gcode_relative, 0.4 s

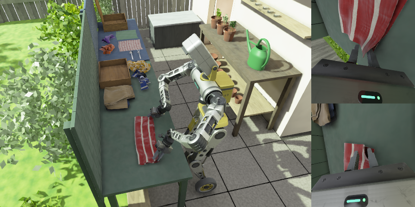R 426 -137 829, 57 -38 -73, -82 -16 -55, 26. L 456 275 830, 62 30 -73, -77 5 -63, 26. Base. Camera 591 1146 2112, -12 -74 -66, -98 19 -3

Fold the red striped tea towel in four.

T1 G91 G1 X3.5 Y1.2 Z2.2 A-0.1 B0.1 C0.0 S26.1
T2 G91 G1 X3.1 Y0.0 Z3.2 A0.2 B-0.1 C0.0 S26.3
